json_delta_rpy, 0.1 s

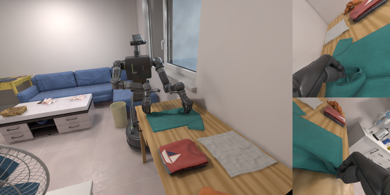R 564 41 796, 0 0 -100, 98 -22 0, 0, tips 15 38 125, 21 50 126, 3 50 126, -12 47 122, -27 49 110. L 612 348 790, 0 0 -100, -93 -38 0, 0, tips 15 -44 125, 23 -55 126, 4 -53 126, -12 -47 122, -28 -49 110. Base. Camera 1567 -45 1362, -92 7 -39, 10 99 -7

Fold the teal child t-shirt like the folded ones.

{"right": {"position": {"x": 0.5, "y": 0.0, "z": -0.2}, "thumb": {"thumb_x": -1.1, "thumb_y": -3.8, "thumb_z": 2.5}, "index": {"index_x": 0.0, "index_y": 4.1, "index_z": 1.0}, "middle": {"middle_x": -0.4, "middle_y": 2.9, "middle_z": 0.8}, "ring": {"ring_x": 0.0, "ring_y": 2.2, "ring_z": 0.0}, "little": {"little_x": -1.1, "little_y": 2.0, "little_z": 0.0}}, "left": {"thumb": {"thumb_x": -0.5, "thumb_y": 4.4, "thumb_z": 3.6}, "index": {"index_x": 0.2, "index_y": -3.4, "index_z": 2.3}, "middle": {"middle_x": 0.0, "middle_y": -2.4, "middle_z": 0.6}, "ring": {"ring_x": 0.0, "ring_y": -1.3, "ring_z": 0.0}, "little": {"little_x": -1.1, "little_y": -1.6, "little_z": 0.0}}}
